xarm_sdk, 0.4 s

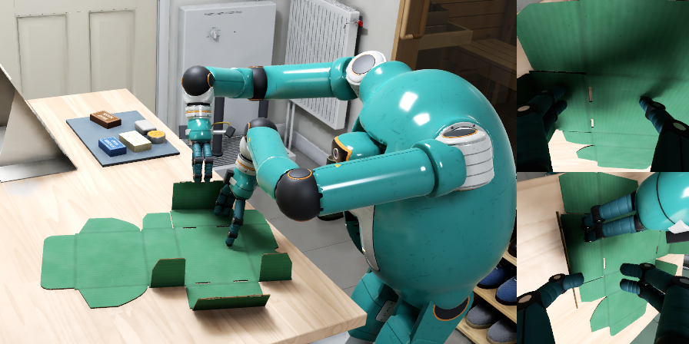R 462 -127 91, 2 47 -88, 4 88 47, 45, tips 0 -33 130, 12 30 131, -12 29 131. L 412 -55 21, 26 -4 -96, 6 100 -3, 106, tips 0 62 146, 12 -61 147, -12 -61 147. Base. Camera 761 1395 900, -25 -86 -44, -97 24 7
right.set_servo_cartesian([461.7, -127.4, 91.4, 152.2, 0.1, 177.6])
right.set_gripper_position(307)
right.move_thumb(0.0, -33.1, 130.3)
right.move_index(11.5, 29.5, 130.9)
right.move_middle(-11.5, 29.4, 130.9)
left.set_servo_cartesian([411.6, -55.3, 20.6, -178.5, 15.3, 177.2])
left.set_gripper_position(715)
left.move_thumb(0.0, 62.2, 145.7)
left.move_index(11.5, -61.1, 146.7)
left.move_middle(-11.5, -60.7, 146.6)
base.move(0.0, 0.0, 0.0)

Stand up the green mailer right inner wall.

right.set_servo_cartesian([522.5, -138.1, 89.2, 164.6, -0.3, 177.6])
right.set_gripper_position(298)
right.move_thumb(0.0, -31.9, 129.8)
right.move_index(11.5, 29.8, 131.0)
right.move_middle(-11.5, 29.7, 131.0)
left.set_servo_cartesian([418.9, -37.5, 33.7, -178.8, 12.4, 177.0])
left.set_gripper_position(699)
left.move_thumb(0.0, 58.1, 147.0)
left.move_index(11.5, -63.1, 146.7)
left.move_middle(-11.5, -61.0, 146.6)
base.move(-0.1, -0.2, 0.0)
